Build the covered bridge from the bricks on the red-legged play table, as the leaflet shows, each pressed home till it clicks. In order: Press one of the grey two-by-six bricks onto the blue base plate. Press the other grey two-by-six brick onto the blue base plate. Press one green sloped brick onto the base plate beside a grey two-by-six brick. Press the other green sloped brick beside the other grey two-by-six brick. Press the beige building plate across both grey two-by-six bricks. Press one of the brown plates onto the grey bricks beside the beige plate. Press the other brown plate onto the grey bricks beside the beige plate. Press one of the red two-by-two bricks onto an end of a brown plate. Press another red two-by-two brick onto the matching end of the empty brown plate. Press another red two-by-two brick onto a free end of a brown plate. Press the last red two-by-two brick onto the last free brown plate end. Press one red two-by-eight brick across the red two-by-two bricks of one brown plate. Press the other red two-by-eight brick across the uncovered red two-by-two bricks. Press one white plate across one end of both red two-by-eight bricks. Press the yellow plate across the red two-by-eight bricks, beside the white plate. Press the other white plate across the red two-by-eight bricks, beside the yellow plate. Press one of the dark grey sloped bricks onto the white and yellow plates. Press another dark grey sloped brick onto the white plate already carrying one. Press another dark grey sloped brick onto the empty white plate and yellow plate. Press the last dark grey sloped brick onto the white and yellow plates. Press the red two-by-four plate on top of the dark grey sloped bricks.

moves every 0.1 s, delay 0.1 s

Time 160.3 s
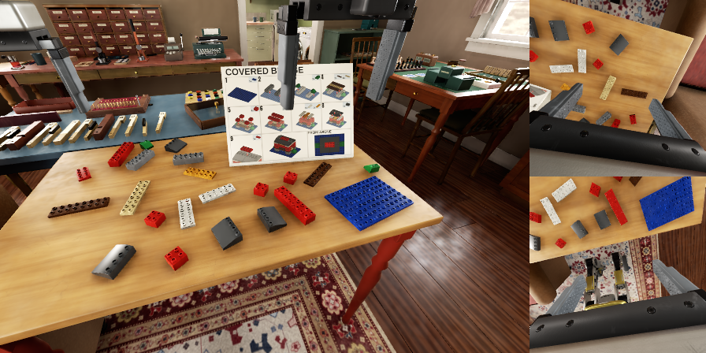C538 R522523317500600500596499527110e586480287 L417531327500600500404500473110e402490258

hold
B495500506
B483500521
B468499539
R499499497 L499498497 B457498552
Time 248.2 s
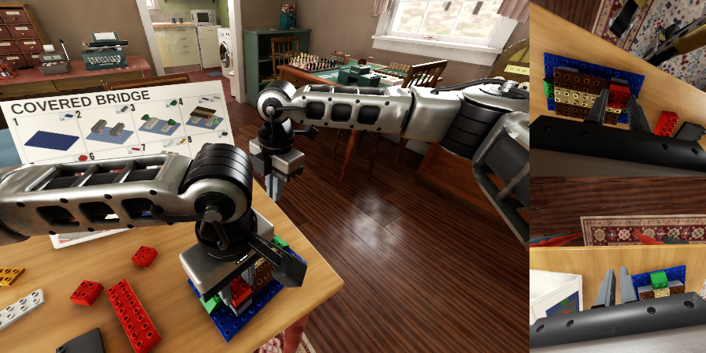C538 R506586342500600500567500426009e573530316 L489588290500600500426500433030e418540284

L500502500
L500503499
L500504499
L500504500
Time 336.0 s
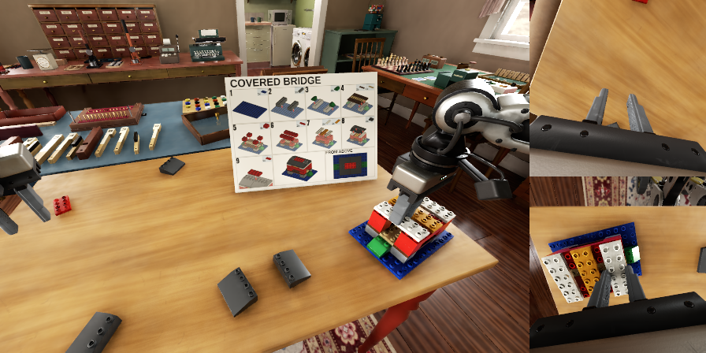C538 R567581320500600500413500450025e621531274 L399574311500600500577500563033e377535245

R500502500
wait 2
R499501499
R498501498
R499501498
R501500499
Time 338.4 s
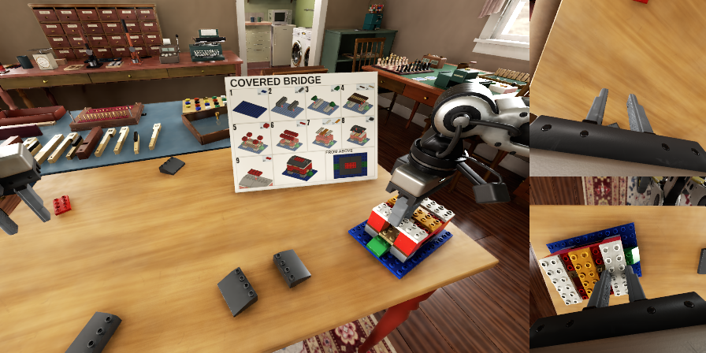C538 R566582320500600501413501450025e621531273 L399574311500600500577500563033e377535245

hold
R501500500499500500510
R500499500499501500508
R500498500
R500495500
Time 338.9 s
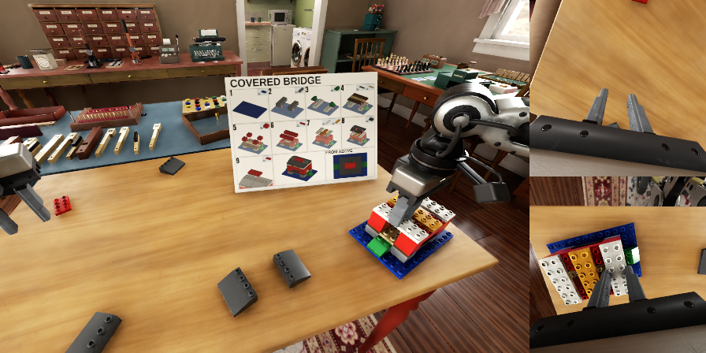C538 R566582320500600500413500450025e621531273 L399573311500600500577500563033e377535245

R497493499
R484490495500499500500
R469489491
R457494487500498500500e485491528
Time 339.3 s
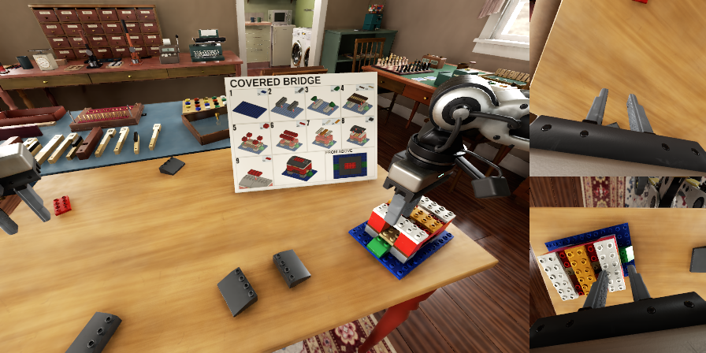C538 R560578318500600500414500450033e619530278 L399574311500600500577500563033e377535245

R451502484e478490535
R448506483500499500500e473491539
R447508483500499500500e467490541
R447508484500498501500
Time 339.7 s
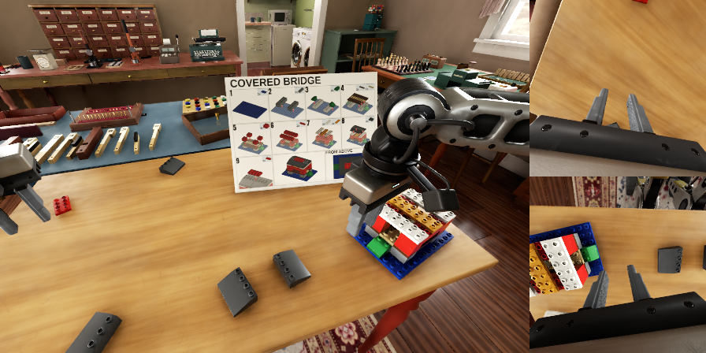C538 R541579312501600500415501448033e612527290 L399574311500600500577500563033e377535245

R448508484
R448508484500499500500
R447508484500499500500
R447508483500498501500
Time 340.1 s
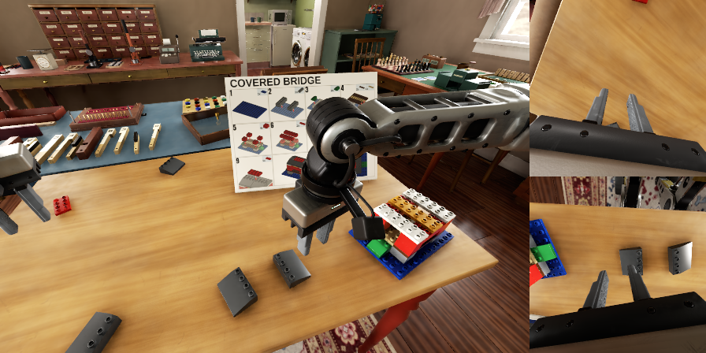C538 R516583304501600501416501446033e587524310 L399574311500600500577500563033e377535245

R448509483499498501500
R452512485e444501516
R458515487500499500500
R472515491
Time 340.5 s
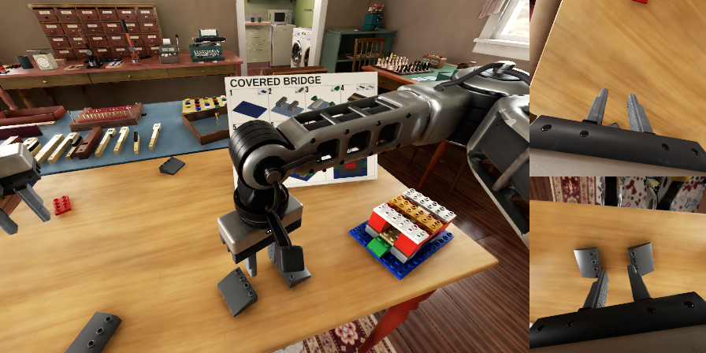C538 R497587299501600500417500444033e569524317 L399573311500600500577500563033e377535245

R485513495500499501500
R494508499
hold
hold
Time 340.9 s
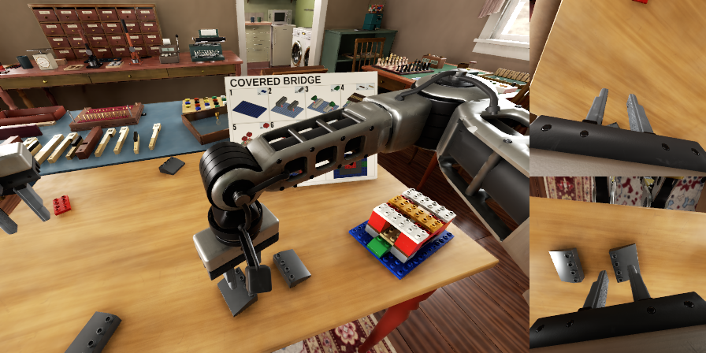C538 R491591297500600500417500444033e559527319 L399573311500600500577500563033e377535245

hold
hold
R500505500500500500493
R500511500
R500511500500499500500
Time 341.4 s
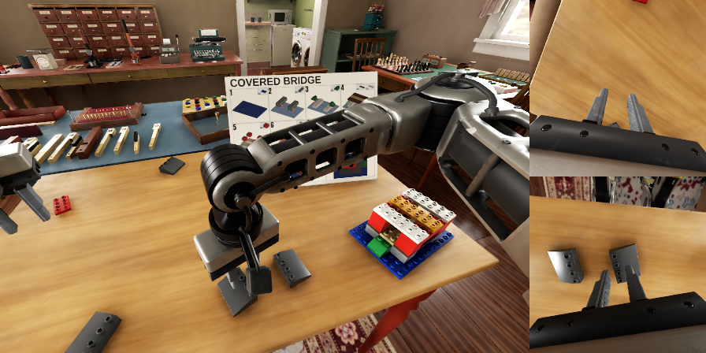C538 R491593297500600500417500444026e559527319 L399573311500600500577500563033e377535245

R500508500
hold
R500502500
hold
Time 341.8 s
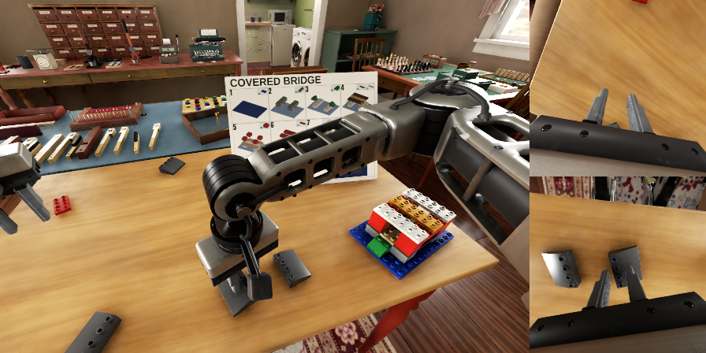C538 R491596297500600500418500443026e559529319 L399573311500600500577500563033e377535245

hold
R501500500500500500474
hold
hold
hold
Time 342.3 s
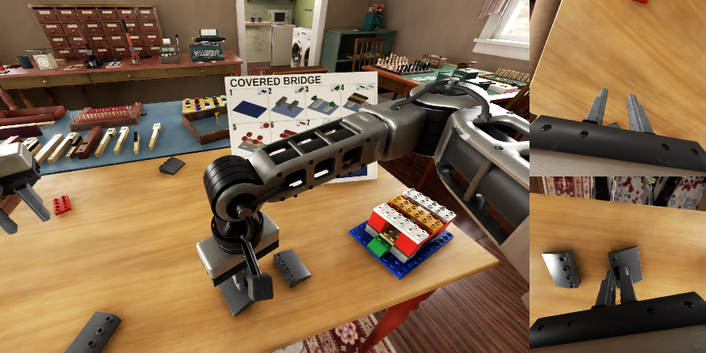C538 R491596297500600500418500443009e559529319 L399573311500600500577500563033e377535245

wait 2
R500489500500497500500 L502500498500501500500
R500478501500493500500 L506501495500503500500
R504465502500487500500 L510502491500505500500
R510457503500483500500 L514503488500508500500
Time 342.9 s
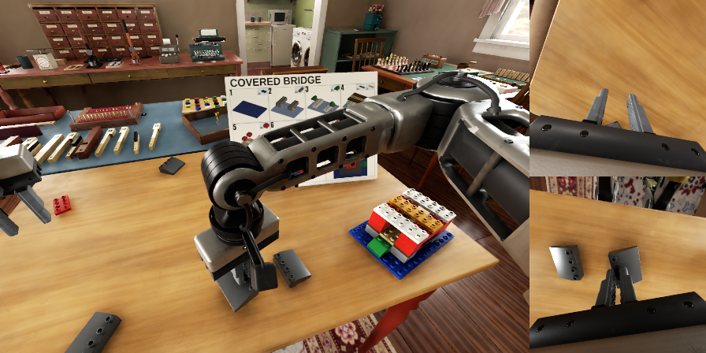C538 R491590297500600500422500437009e559527319 L401574310500600500579500561033e377535244

R520458507500482500500 L517503485500510500500
R531466511500481500500 L519504483500510500500
R540478513500481500500 L520504483500510500500
R545488515500481500500 L519504483500511500500
